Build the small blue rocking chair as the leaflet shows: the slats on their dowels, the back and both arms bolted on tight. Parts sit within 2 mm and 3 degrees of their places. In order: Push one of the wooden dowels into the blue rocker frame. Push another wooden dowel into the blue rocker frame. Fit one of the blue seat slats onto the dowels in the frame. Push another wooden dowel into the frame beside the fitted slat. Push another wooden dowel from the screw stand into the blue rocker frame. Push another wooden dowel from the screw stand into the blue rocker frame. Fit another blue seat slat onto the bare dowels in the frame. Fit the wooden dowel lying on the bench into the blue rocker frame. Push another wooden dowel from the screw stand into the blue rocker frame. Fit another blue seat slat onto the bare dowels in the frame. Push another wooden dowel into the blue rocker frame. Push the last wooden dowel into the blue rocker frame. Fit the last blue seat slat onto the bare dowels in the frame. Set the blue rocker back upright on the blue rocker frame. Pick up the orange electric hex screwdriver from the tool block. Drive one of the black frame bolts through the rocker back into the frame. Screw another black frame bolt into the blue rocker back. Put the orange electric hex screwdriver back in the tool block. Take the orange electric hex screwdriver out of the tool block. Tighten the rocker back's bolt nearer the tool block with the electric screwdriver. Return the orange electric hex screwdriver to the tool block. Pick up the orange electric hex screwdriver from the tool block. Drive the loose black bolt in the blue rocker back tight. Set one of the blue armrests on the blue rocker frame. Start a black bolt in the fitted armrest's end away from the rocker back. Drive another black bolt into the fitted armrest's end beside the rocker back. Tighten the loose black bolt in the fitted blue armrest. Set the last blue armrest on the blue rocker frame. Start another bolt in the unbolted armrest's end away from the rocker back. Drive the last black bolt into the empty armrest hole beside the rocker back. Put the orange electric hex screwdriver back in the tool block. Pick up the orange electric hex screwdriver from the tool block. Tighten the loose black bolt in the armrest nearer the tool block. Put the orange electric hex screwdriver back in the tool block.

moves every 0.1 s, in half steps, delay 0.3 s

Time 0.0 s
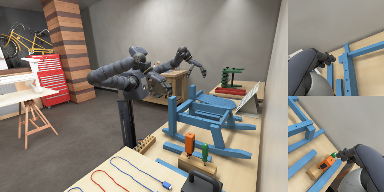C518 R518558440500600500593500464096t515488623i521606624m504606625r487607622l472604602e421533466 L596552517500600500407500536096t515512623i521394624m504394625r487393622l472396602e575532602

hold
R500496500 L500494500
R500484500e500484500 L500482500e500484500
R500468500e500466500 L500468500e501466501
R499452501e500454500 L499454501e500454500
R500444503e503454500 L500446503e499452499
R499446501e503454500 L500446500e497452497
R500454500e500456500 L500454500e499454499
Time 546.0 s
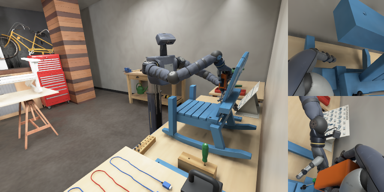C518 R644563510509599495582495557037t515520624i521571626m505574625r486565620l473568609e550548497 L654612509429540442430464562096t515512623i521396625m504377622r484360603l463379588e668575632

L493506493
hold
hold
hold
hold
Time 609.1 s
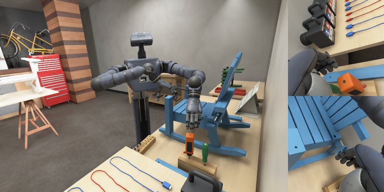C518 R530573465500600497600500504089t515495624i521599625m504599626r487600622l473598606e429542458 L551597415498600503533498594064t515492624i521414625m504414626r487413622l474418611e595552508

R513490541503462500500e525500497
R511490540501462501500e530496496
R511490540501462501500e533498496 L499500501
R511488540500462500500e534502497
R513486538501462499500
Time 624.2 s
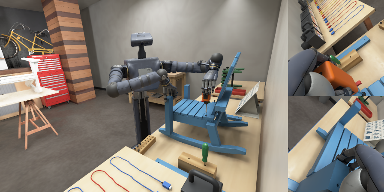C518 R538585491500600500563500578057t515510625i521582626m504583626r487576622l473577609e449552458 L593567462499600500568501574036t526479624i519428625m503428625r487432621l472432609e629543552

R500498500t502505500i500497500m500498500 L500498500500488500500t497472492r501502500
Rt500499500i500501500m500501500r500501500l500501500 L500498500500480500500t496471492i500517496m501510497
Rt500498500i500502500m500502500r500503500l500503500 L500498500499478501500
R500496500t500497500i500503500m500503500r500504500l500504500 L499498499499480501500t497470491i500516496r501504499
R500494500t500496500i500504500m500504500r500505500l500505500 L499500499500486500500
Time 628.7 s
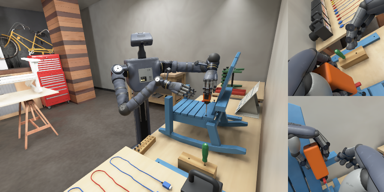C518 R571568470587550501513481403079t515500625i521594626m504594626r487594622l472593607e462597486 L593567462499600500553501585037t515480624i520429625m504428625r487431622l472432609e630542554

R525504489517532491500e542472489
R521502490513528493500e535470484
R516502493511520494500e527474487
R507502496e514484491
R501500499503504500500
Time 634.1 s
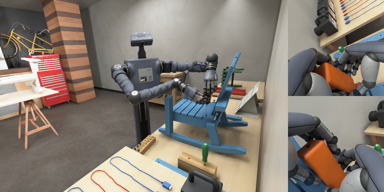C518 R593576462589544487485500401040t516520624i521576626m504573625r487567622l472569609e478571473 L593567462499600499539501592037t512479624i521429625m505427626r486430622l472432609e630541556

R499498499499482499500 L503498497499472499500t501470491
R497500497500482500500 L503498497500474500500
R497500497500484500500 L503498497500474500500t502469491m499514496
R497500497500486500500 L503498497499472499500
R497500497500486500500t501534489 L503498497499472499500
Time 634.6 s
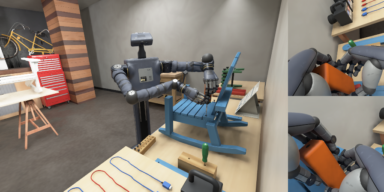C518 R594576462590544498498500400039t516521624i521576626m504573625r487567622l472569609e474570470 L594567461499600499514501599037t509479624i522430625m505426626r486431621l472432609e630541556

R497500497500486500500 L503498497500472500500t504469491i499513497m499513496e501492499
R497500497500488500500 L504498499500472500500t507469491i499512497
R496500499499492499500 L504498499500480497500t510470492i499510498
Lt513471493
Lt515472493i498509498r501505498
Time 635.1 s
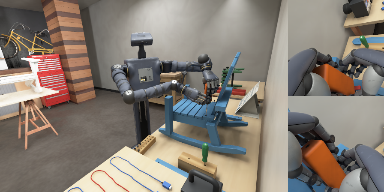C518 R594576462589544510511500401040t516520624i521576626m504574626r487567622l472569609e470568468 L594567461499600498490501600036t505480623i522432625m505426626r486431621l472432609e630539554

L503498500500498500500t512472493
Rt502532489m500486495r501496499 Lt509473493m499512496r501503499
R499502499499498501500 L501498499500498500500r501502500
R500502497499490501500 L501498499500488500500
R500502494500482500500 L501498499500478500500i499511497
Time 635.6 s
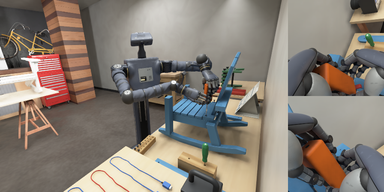C518 R594576462589543513514500401038t514522624i521575626m504574626r487568622l472569609e469568468 L594567461499600499485501599037t511480624i521430626m504426626r487434620l472432609e630539554

R500502494500476500500 L500500497499472499500t508472493r501503499
R500502494499474501500 L500500497499472499500
R501502496499474501500 L501498499500472500500t510472492
R503500497500474500500t502532489r500499499e490456482 L504498499501470499500t512471492r501503499
R503500497500474500500 L504498499501470499500t515470492m499513496
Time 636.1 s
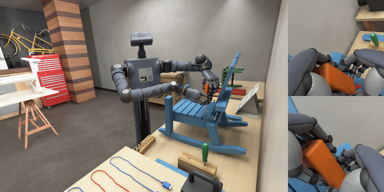C518 R594576461586544526529500404038t515522624i521575626m504573626r488566622l472569609e465564464 L594567461499600498470502596037t510480624i521430625m504426626r487434621l472432609e629539551

R501500499500472500500t499532489i499479495m501489497r500502500 L503498500499470499500t517469492m498514496
R501500501500468500500i500480496m501490498r500499500 L503498503499470499500t519469491i499510497
R501500501500470500500t498532490i500481496r500498500 L503498503500470500500t520469491
R500498500503480500500t497532490 L504498501500478500500t522469491m498515495
Rt496533490i500482496m501491498r500501500
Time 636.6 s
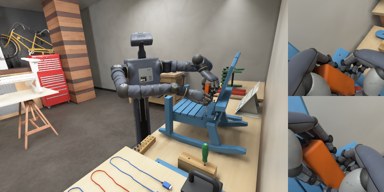C518 R594576461578544544549500413039t518519625i520575625m504572624r488566621l472569609e465551461 L595567460500600498450501586037t506480624i522432625m505425626r487432621l472432609e628539547

Rt496531490i500483496m501492498r500503501
R497498506500494500500t496530491i500484497 Lt522468490i498511497r500503499
R499500507500492500500t496529491r500499500 L501498501501492499500
R501500507500484500500t495530491r500499499 L501498501501482499500
R501500504500474500500e561362524 L501498501500472500500i497512497m499517494e496492487
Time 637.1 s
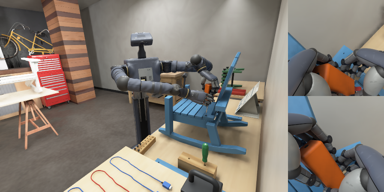C518 R594576460574544551556500417040t518518625i521574625m504571625r488566621l472569609e466543460 L595567460500600498442501581038t507480624i522431625m504424626r487433621l472432609e627539545

R501498501500470500500t495533490i500483496 L504500501499468501500
R501498501500466500500t495536489r500498500 L506498503500466500500
R503498503500464500500t494537488i500483497e559464534 L506498503501464499500i498510497m498516495r500501500
R503498503500466500500t494538488 L503500500501464499500
R500500503500474503500r500502501 L500500500500474500500t524469491m498517495
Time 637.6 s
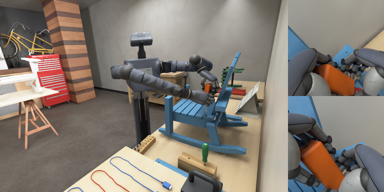C518 R595576460567544560567500425042t518515625i520573625m504571624r488565621l472569609e477523465 L595567460499600498431501572038t504480623i522432625m505423626r487434620l472432609e626538542

Rr500504501 L501498501500484500500
hold
Rt497534489i501481496r500501500 Lt527468491i498508498m498519494
Rt498532490r500498499
R503504506501498499500
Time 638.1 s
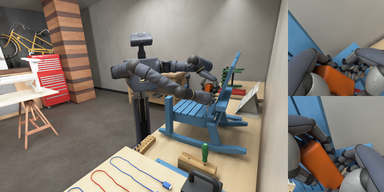C518 R594576460556544570578500438041t514518625i520575626m505573625r488566622l472569609e483521468 L596567460500600498420501560039t503481623i522432625m505422626r487434621l472432609e625538539

R501504507501506499500e482512487 L499500499500504500500
R500504508499514499500e466518477 L499500499500516500500
R501504510499520499500 L499500501501522499500
R501504510499522499500t500532490i500479495m500489497r500499500 L497500500500524500500i498511497m499518495
R501504510500524500500t501533490r500498500 L497500497500526500500
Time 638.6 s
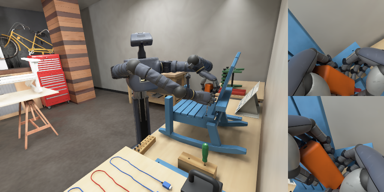C518 R594576460558544569576501435041t514519624i521575626m505573626r488565621l472569609e480522466 L596567460500600498423502564039t505481623i521432625m504422626r487434621l472432609e625538541

R504506510500524500500t503534489i500478494m500489496 L497500497500526500500t521466489i499513497
R506506511499524499500 L494500497500526500500m501517495r500501500
R506506511499524499500e462606487 L492500497500528500500i499514496
R506506511499524499500e475604497 L492500497499530501500m502516495
R510506513499524499500t508533490i498478494r500500499e489598506 L492500497499528501500t512469490i500516496m502514496
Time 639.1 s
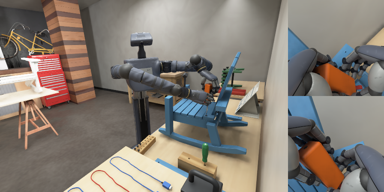C518 R593576460571544556562501421038t511521623i522575626m505573626r487566622l472569609e468533460 L596567461501600499442501581039t513481624i520430625m502424626r487435621l472432609e628539547

R513506510499518499500t509535488i498476493m500486495 L493500496499518501500
Rt510535488r501498499 Lt500474492i501516496m501507497r501501500
Ri498478494r501495499 L492498497t497476493i501515497m501506498
Rt511533489r501495499 Lt495478494i501514497
Lt493478494
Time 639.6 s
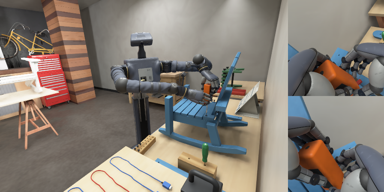C518 R593576460579544543548500412036t508524622i522574626m505574626r487567621l472569609e464547460 L596567461500600498460502592034t529478624i519428625m502430625r487436620l472432609e629539550

Lt493478494i501514497
Rt509531490i499480495m499487496r501497500 Lt492478494m502507498
Rt504516497i499490498m500494498r500499500 Lt492477494i502514497r501502500
Rt499500500i500501500m500501500r500501500 Lt492475493i502515497
Rt499499500i500502500m500502500r500502500l500502500 Lt492474492i502516496m501509497r501503499
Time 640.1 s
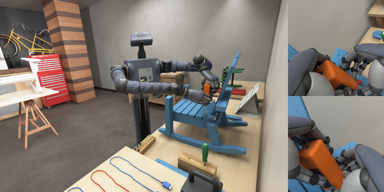C518 R593576460579544543548500412036t509523622i522574626m505574626r487565621l472569609e464548460 L596567461500600498460502591035t525478624i518428625m502429625r487436621l472432609e629539550

Rt500498500i500503500m500503500r500504500l500504500 Lt491473492
Rt500497500i500504500m500504500r500505500l500505500 Lt489473492
Rt502491500i500508500m500508500r500516501l500514500 Lt488472491
Rt504482501i499515500m500515500r500526501l500517500
Rt504481502i499516500m499516500r501525501l500518498 L496500499500504500500t487472491i501516496
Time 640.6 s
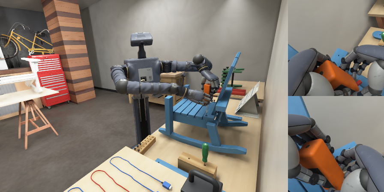C518 R593576460579544542547500412042t509520623i522577626m505577626r487567621l472571609e464549460 L595567461500600498459502591035t524479624i519428625m503429625r488436621l472432609e629539550

Rt504486501r501516499l501511497 Lt486472491m502509497
Rr501506499l500507497 Lt485472490
Ri500501500r500501500
Rt501500500 Lt485471490
Lt486470490i502516496
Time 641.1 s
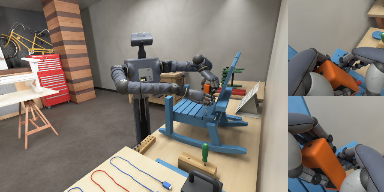C518 R594576461579544542547500412081t514499624i521595626m504595626r488596621l473592608e464549460 L595567461500600498460502591036t522479624i519428625m503429625r488435621l472432609e629539550

Lt485470490i502518496
Lr501503499
L500500500i501517496
hold
hold
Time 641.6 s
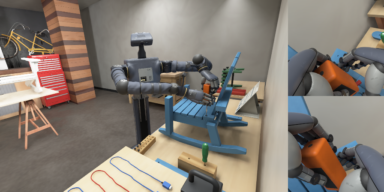C518 R594576461579544542547500412082t515499624i521595626m504595626r488596622l473592608e464550460 L595567461500600498459502591036t519479624i520428626m504429625r488436621l472432609e629539549

R492494497 Lt488471490i501516496r500503499
R479488490
R469482483 Lt489472491m500509498
R463480480
R463480480
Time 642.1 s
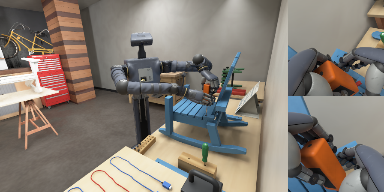C518 R593575461579544542547500412082t515499624i521595626m504595626r488596622l473592608e462549460 L595567461500600498460502591036t516479624i521428626m504429625r488435621l472432609e629539550

R465480482
R469482483
R470482484 Lt490473491i500515496m501508497
R477488489
hold
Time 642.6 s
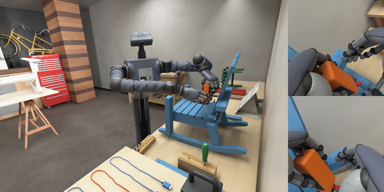C518 R584570456580544542547500412082t515499624i521595626m504595626r488596622l473592608e453543457 L595567460500600498459502591036t516479624i521428626m503429625r487435621l472432609e629539550

Lt490471490i500516496m501509497
Lt491469490i500517496r501504499
Lt491468489
L500500500500494500500m500510497
L500500500500480500500t490469489
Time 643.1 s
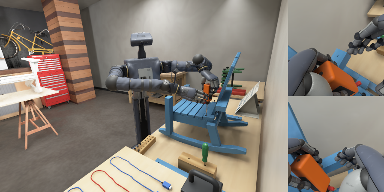C518 R580568454579544542547500412082t515499624i521595626m504595626r488596622l473592608e451541457 L595567461500600498459502591036t516479624i521428625m504428625r487435621l472432609e629539550

L501500499500472500500
L501500499500468500500
L503500500500468500500t496470490i500515496m501510497
L503500500500468500500t499471491i500513496e494492480
L504498501501466499500t502472492i500512497m500511497
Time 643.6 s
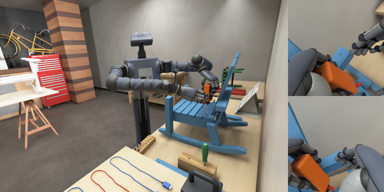C518 R580568454579544542547500412082t515499624i521595626m504595626r488596622l473592608e451541457 L595567460500600498445502584036t510480624i521429625m504428625r487433621l472432609e627539546

L501498501501466499500t504473493
L500498500500466500500t506472493r501506498
L501498501500466500500t507472493i499511497
L503498503501466501500t511472493e490492479
L503498503501464501500t514472494i499508498e493482482
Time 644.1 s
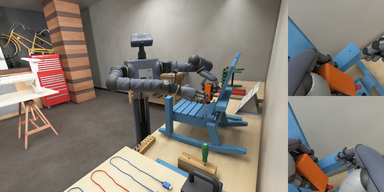C518 R580569454579544542547500412082t515499624i521595626m504595626r488596622l473592608e451541457 L596567460501600498422502563036t505480623i522431625m505426626r487433621l472432609e625538539

L501498501501472499500t518473494i499506499
Lt521473495m498512497r500505499
L500498500501496501500t525474495i499504499m497511497
Lt521475495r500503499
Lt510476494i498512497
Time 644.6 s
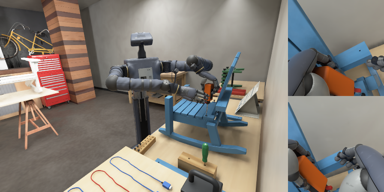C518 R580569454579544542547500412082t515499624i521595626m504595626r488596622l473592608e451541457 L596567460501600498409502541035t499480622i522434625m506426626r488434621l472432609e622536534

Lt509473492i498514496m500512496
Re500498500 L499500501501488499500t509472492i499515496r500501500e499488499
L500500503501476499500e496474493
L501500501500468500500t511469490i499515496m500513496e491474486
L503500500500464500500t513469490e490474484
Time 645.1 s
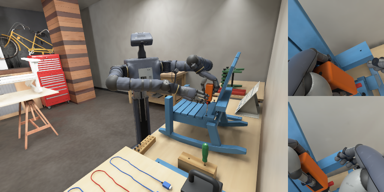C518 R580568454579544542547500412082t515499624i521595626m504595626r488596622l473592608e451541457 L597567461500600498409501541037t512479624i521429625m504426626r487437620l472432609e622535534

L503500500500462500500r501500500
L501500501500464500500t505470491i499518496m500511497r500498500e487474484
L501498501500466500500e487464487
L501498501500466500500t498471491i500519495r500499500e487458490
L501500501501476501500t495472491m501507498r500501500
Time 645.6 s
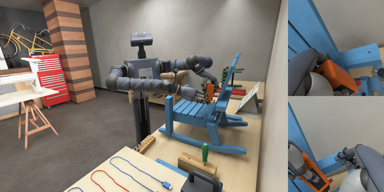C518 R580569454579544542547500412082t515499624i521595626m504595626r488596622l473592608e451541457 L597567461500600499401501513035t522478624i520427625m503429625r488438620l472432609e619528529

L501500501500490500500t492474492i501517495m501506498r500500501
L501500501500498500500t490476493i501515496
Lt489477494m501505499
Lt487476493i502517497r500499500
Lt485475493r500499500
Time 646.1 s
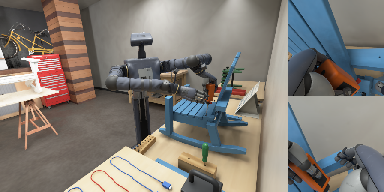C518 R580568454579544542547500412082t515499624i521595626m504595626r488596622l473592608e451541457 L597567462501600499400501491034t526478624i519427625m503431625r487437621l472432609e616522527

Lt484475492i502517496
L500500500
Lt484476492i502517496r500501500
hold
Lt486475492r501503499
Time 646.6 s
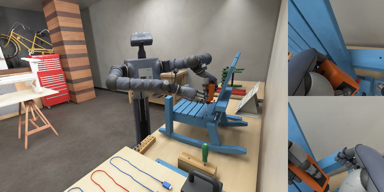C518 R580568454579544542547500412082t515499624i521595626m504595626r488596622l473592608e451541457 L597567462501600499400501490035t523478624i519427626m503430625r487436621l472432609e616522526

Lt487473492m501507498r501503499
hold
R501510507500506500500 L496500501499504499500
R503524514500514500500 L492500503499504496500t487473491r500504499e501492504
R506534520500522500500 L490500504499504493500e499488501
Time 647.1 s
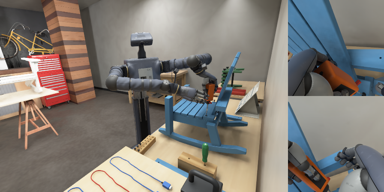C518 R580568454579544542547500412082t515499624i521595626m504595626r488596622l473592608e451541457 L598567462501600499400501491036t518479624i521427626m503429626r487435622l472432609e616522526

R506536523500526500500 L489500503499504493500e499488501
R511536523500522500500 L492500503e500490503
R517530520500516500500 L496500501500502497500
R524524516500510500500
R527520510 L500500500500504500500
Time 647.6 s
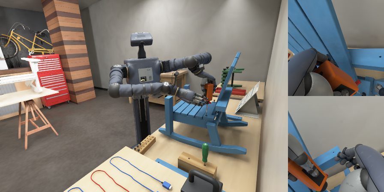C518 R581576457585544529532500405082t515499624i521595626m504595626r488596622l473592608e453559460 L596567462505600497401505491036t518479625i521427626m504429626r487435622l472432609e615520526

R528516508e530512510
R528514508e528508508
R527514510e528506508
R527514507e527508510
R520510506e520508508
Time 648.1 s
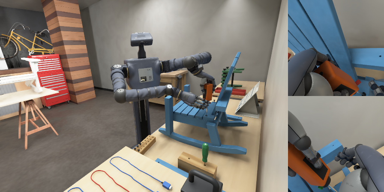C518 R588581460587544524526500404082t515499624i521595626m504595626r488596622l473592608e461564463 L595567462506600497401505491036t518479625i521427626m504429626r487435622l472432609e615520526

Re510504504
R500500500500502500500
hold
hold
R500500506
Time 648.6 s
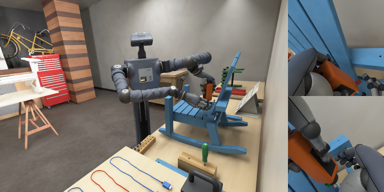C518 R593584462587544524526500404082t515499624i521595626m504595626r488596622l473592608e465566465 L595567462506600497401505491036t518479625i521427626m504429626r487435622l472432609e615520526

R499500516
R499500518
R497500514
R497498511
R496500510
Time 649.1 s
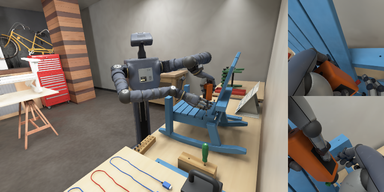C518 R593584464587544523526500403082t515499624i521595626m504595626r488596622l473592608e465567466 L595567462506600497401505490036t518479625i521427626m504429626r487435622l472432609e615520526

R496500510i500498500
R497500511e499498499
Ri499495500e499496499
Ri499494500
Ri500499500
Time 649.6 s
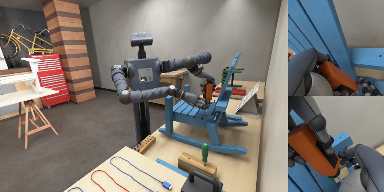C518 R592584466587544523526500403084t515499624i521599625m504595626r488596622l473592608e465567466 L595567462506600498401505490036t518479625i521427626m503429626r487435622l472432609e615520526

hold
R499500501
hold
hold
R501500493
R504500484
